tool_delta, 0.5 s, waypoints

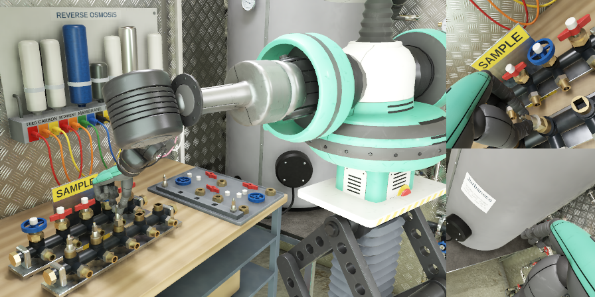R 449 111 1272, 0 100 -1, -13 1 99, 96, tips 15 -12 123, 21 106 124, 4 106 125, -13 107 122, -28 104 102. L -256 470 915, -6 100 -2, 85 4 -53, 0, tips 17 -38 124, 18 -55 125, 7 -45 63, -10 -43 56, -22 -42 51. Base. Camera 597, 0 32 95, 100 -1 0

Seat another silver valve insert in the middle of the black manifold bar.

R501500500 L498502516t503486495i501514494m500500500r500500500l500500500 B500500500
